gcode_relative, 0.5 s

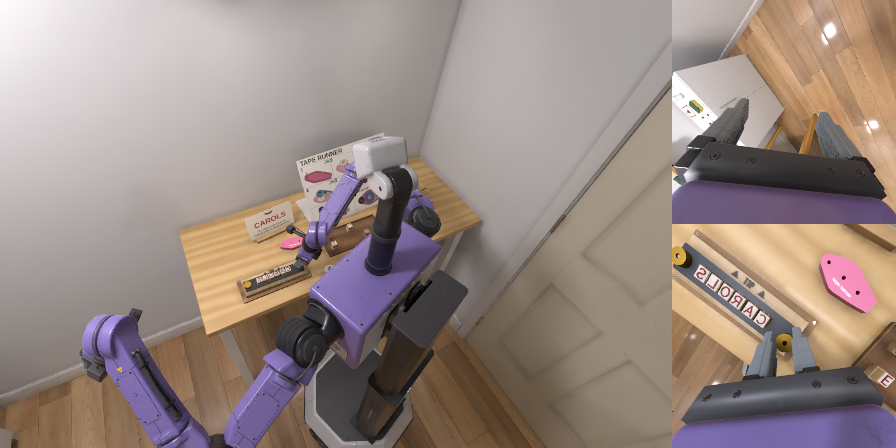R 383 -26 72, 33 16 -93, 44 -90 0, 25. L 359 589 285, 26 31 -91, -88 -32 -36, 94. Base. Camera -181 445 1142, 42 -50 -76, -73 -68 4

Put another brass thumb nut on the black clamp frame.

T1 G91 G1 X1.5 Y0.5 Z-9.5 A0.1 B-0.3 C0.0 S0.0
